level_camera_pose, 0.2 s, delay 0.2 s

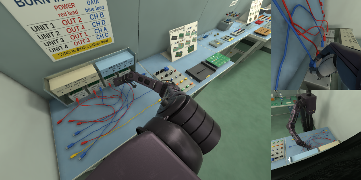R -158 603 486, -40 71 58, -84 -3 -54, 6, tips 13 26 104, 13 50 105, 5 38 55, -9 35 48, -18 35 44. Base. Head -45 55. Camera 1525, 0 82 57, 100 0 0
R461651371460571558416497446006t500500500i500500500m500500500r500500500l500500500 B500500500 E500500

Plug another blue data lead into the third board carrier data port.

R460651372460571557416497446000t501507499i501493498
